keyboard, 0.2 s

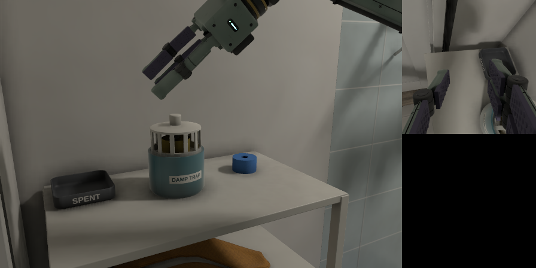R -56 44 493, -74 68 1, -20 -24 95, 46. Camera 278, 0 25 97, 100 1 0

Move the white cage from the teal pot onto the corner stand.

> d4 f2 w14 k2 e8 j1
